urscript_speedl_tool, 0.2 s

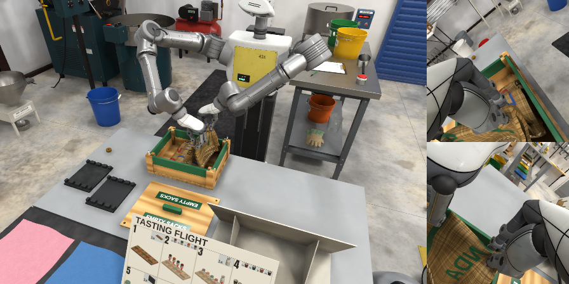R -49 731 963, 4 100 -1, 95 -4 -32, 2, tips 16 36 135, 26 54 136, 8 55 136, -12 52 132. L -7 730 1084, 3 100 -1, 95 -3 -32, 3, tips 17 -39 135, 26 -56 136, 10 -59 136, -12 -52 132. Base. Camera 918, 1 60 80, 100 -2 0

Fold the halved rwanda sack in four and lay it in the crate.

speedl(in_tool([0.002, -0.112, 0.019, -0.08, 0.01, 0.02]), a=5) # right
rq_move(254) # right
set_thumb([0.000, 0.000, 0.000]) # right
set_index([0.000, 0.000, 0.000]) # right
set_middle([0.000, 0.000, 0.000]) # right
set_ring([0.000, 0.000, 0.000]) # right
speedl(in_tool([0.003, -0.115, 0.025, -0.09, 0.00, 0.01]), a=5) # left
rq_move(255) # left
set_thumb([0.000, 0.000, 0.000]) # left
set_index([0.000, 0.000, 0.000]) # left
set_middle([0.000, 0.000, 0.000]) # left
set_ring([0.000, 0.000, 0.000]) # left
set_base([0.000, 0.000, 0.00])
